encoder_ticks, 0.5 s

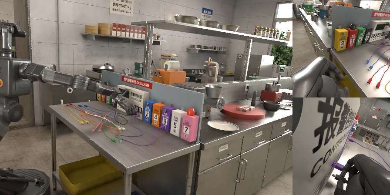R joints 53 81 -66 66 36 -73 125, 370 -802 36, 21 -33 -92, -46 -87 21, 1, tips 19 34 106, 19 55 107, 7 45 63, -10 43 56, -22 42 51. L joints 65 8 -31 57 79 -83 -3, 574 -16 135, -47 -47 -74, -71 70 0, 13, tips 15 -27 124, 15 -66 125, 6 -44 74, -10 -41 66, -21 -39 59. Torso joints 250. Base. Camera -1091 -1431 526, 92 34 -21, 36 -93 6
2652,2965,1291,2803,2456,1223,3474,1,19,34,106,19,55,107,7,45,63,-10,43,56,-22,42,51,2791,2135,1700,2696,2949,1105,2018,13,15,-27,124,15,-66,125,6,-44,74,-10,-41,66,-21,-39,59,250,0,0,2048

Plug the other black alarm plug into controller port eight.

2652,2958,1294,2787,2451,1241,3470,0,21,53,95,23,39,96,7,45,63,-10,44,56,-22,42,51,2792,2134,1699,2694,2949,1105,2018,13,15,-27,124,15,-67,125,6,-43,74,-10,-41,66,-21,-39,60,250,0,0,2048
